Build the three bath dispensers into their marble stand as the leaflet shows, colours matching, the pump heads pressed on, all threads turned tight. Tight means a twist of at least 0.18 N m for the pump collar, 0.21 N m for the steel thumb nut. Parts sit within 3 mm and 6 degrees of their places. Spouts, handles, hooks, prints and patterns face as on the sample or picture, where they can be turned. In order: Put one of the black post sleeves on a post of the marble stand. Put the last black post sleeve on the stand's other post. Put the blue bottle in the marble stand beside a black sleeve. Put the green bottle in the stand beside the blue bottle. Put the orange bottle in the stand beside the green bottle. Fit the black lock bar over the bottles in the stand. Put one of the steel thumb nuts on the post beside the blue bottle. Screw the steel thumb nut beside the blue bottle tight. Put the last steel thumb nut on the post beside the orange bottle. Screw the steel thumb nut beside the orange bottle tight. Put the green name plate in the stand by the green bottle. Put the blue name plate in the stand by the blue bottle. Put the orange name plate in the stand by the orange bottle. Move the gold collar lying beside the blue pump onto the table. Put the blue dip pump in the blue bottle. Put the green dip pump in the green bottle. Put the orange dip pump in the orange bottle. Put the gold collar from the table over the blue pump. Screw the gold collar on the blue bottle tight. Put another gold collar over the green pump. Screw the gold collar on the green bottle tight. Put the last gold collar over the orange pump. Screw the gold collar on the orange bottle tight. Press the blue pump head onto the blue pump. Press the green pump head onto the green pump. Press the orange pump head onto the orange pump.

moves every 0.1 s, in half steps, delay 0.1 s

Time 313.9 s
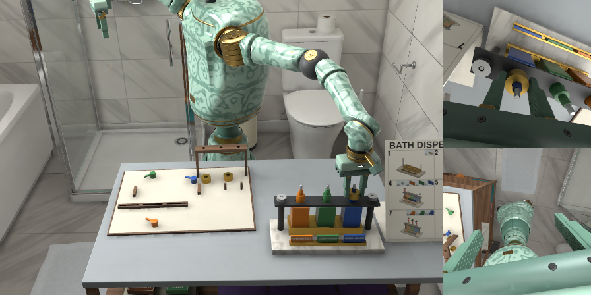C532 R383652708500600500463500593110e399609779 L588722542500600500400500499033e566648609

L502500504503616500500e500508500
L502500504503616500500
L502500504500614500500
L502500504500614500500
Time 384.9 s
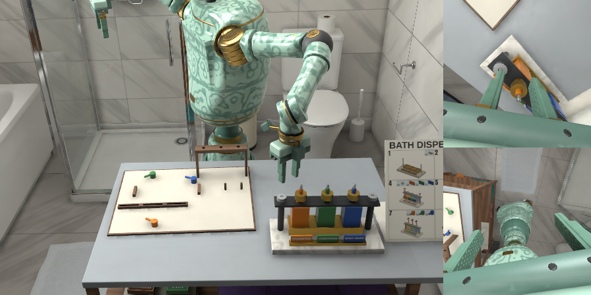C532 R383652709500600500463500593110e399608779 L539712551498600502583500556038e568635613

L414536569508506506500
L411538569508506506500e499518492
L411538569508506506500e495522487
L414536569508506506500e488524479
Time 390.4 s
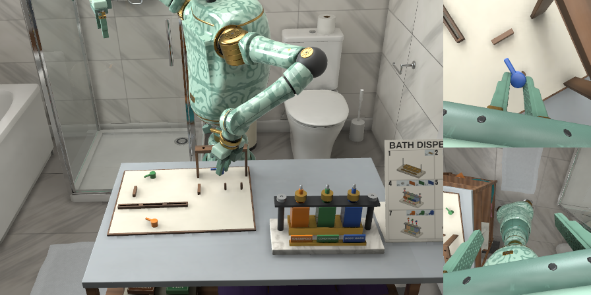C532 R383652709500600500463500593110e399608779 L494734595477596517563501578021e563645606

L584468454501462498500
L581468455501462498500e539486559
L581468455500460500500
L580468456498462499500
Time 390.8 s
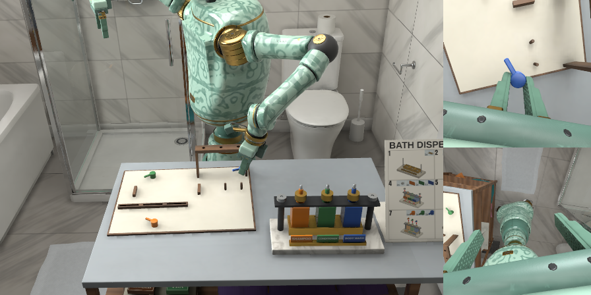C532 R383652709500600500463500593110e399608779 L512728585473596511538500593021e573640619

L584468454498462499500
L582468453500460500500
L582468453500460500500e514496532
L581468455500462497500e512498528
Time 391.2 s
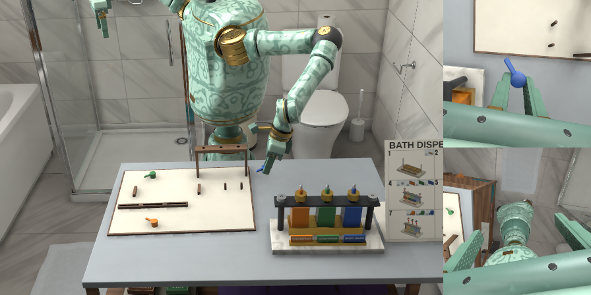C532 R383652709500600500463500593110e399608779 L527722576471596504513500599021e578637629

L583468456500462497500e508496520
L583468456500460500500e504494512
L584468454500460500500
L582468453498462499500
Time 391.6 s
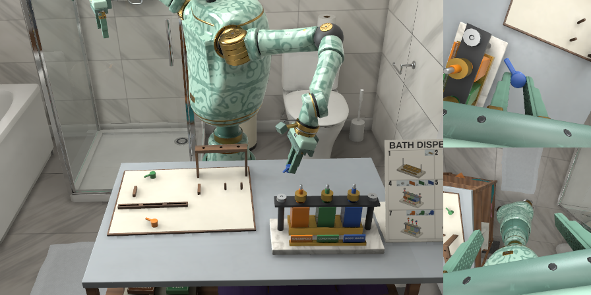C532 R383652709500600500463500593110e399608779 L547714565472596495480499598021e580637634

L581468455498462499500
L584468454500460500500
L586470455500460500500
L586472455498462499500
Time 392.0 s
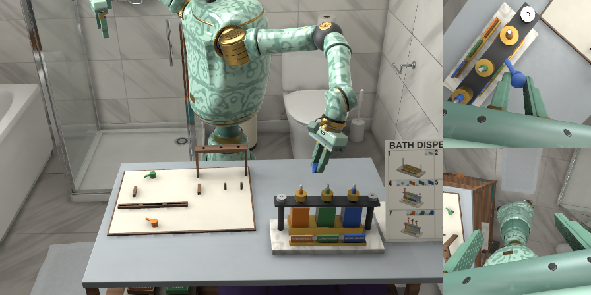C532 R383652709500600500463500593110e399608779 L565707555474596487453499588021e579635633

L583478456500464497500
L579486458500464497500
L567502464498472499500
L551518473498482499500
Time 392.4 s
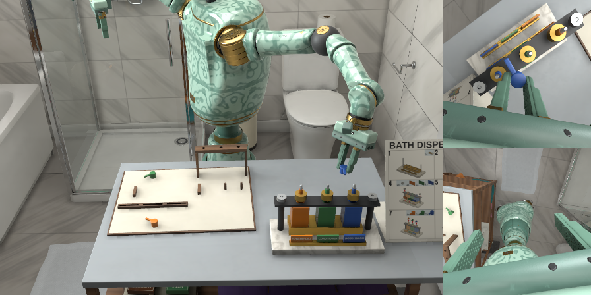C532 R383652709500600500463500593110e399608779 L582703546479596481431499573021e577636627

L532526483
L515526493501498498500
L504516498
hold
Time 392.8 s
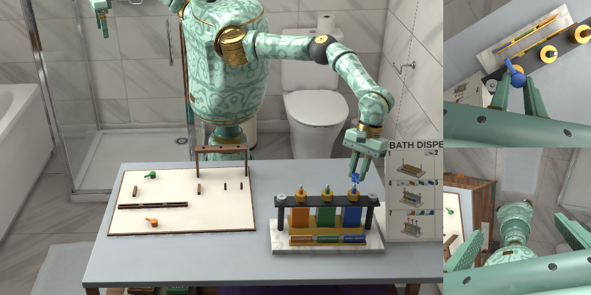C532 R383652709500600500463500593110e399608779 L588708543480596480427499569021e575641621

hold
hold
L502502501
L502508501500498500500
L502510501501498498500
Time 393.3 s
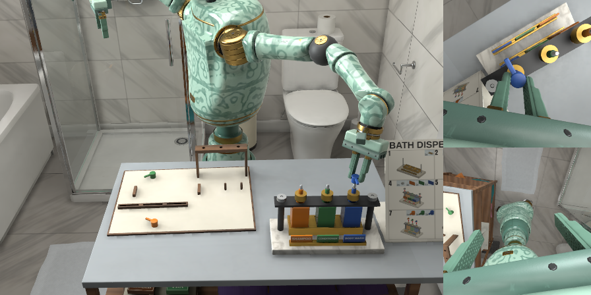C532 R383652709500600500463500593110e399608779 L588709543480596480427499569021e575642621

L502510501
L500510500
L500510500
L500510500
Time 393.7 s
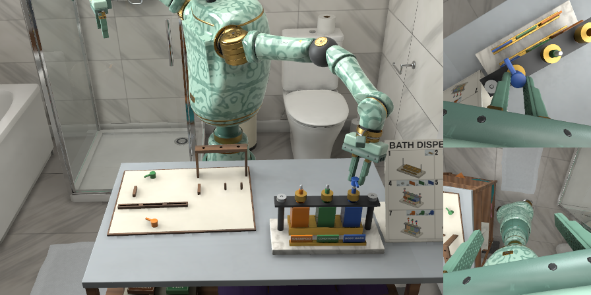C532 R383652709500600500463500593110e399608779 L588711543481596480427500568021e575643621

hold
L500500500
hold
hold
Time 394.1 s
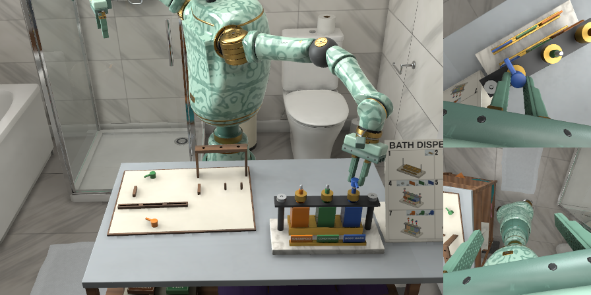C532 R383652709500600500463500593110e399608779 L588712543481596480427500568021e575643620

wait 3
L502504501
L502510501
L502516501
L502520501
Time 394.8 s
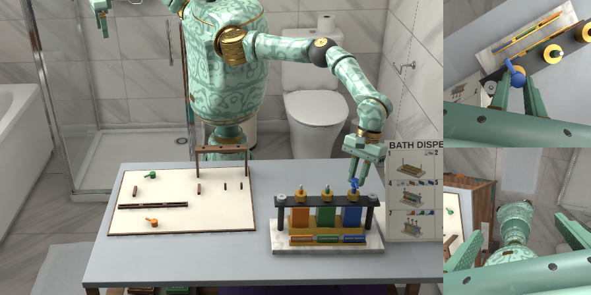C532 R383652709500600500463500593110e399608779 L588712543481596480427500568021e575643621

L502524501
L502526501
L500528500
L500530500
